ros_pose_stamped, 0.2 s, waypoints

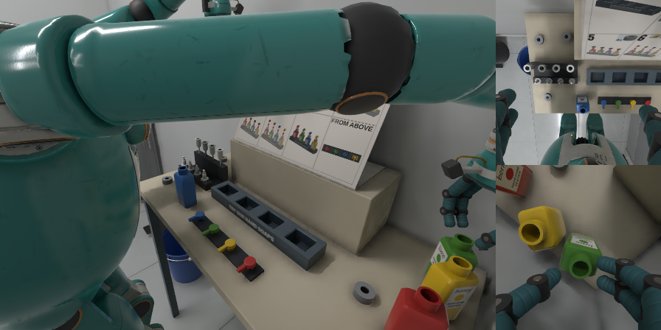R 551 -562 148, -1 -1 -100, 66 75 -1, 37, tips 0 -27 145, 12 27 147, -12 27 147. L 437 47 418, 0 0 -100, 0 -100 0, 126, tips 0 75 145, 12 -74 147, -12 -74 147. Base. Camera 57 -564 427, 55 71 -44, 79 -62 0
right_pose: {position: {x: 0.5514, y: -0.5625, z: 0.1480}, orientation: {x: -0.351, y: -0.936, z: 0.007, w: 0.003}}
right_gripper: {position: 0.0374}
right_thumb: {thumb_x: 0.0000, thumb_y: -0.0272, thumb_z: 0.1448}
right_index: {index_x: 0.0115, index_y: 0.0273, index_z: 0.1466}
right_middle: {middle_x: -0.0115, middle_y: 0.0273, middle_z: 0.1466}
left_pose: {position: {x: 0.4372, y: 0.0466, z: 0.4185}, orientation: {x: -1.000, y: 0.000, z: -0.001, w: 0.000}}
left_gripper: {position: 0.1261}
left_thumb: {thumb_x: 0.0000, thumb_y: 0.0751, thumb_z: 0.1454}
left_index: {index_x: 0.0115, index_y: -0.0741, index_z: 0.1465}
left_middle: {middle_x: -0.0115, middle_y: -0.0741, middle_z: 0.1465}
base: {forward: 0.0000, left: 0.0000, turn_left: 0.000}

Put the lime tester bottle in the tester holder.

right_pose: {position: {x: 0.5516, y: -0.5636, z: 0.1455}, orientation: {x: -0.392, y: -0.920, z: 0.007, w: 0.003}}
right_gripper: {position: 0.0403}
right_thumb: {thumb_x: 0.0000, thumb_y: -0.0292, thumb_z: 0.1449}
right_index: {index_x: 0.0115, index_y: 0.0284, index_z: 0.1469}
right_middle: {middle_x: -0.0115, middle_y: 0.0284, middle_z: 0.1469}
left_pose: {position: {x: 0.4371, y: 0.0465, z: 0.4186}, orientation: {x: -1.000, y: 0.000, z: -0.001, w: 0.000}}
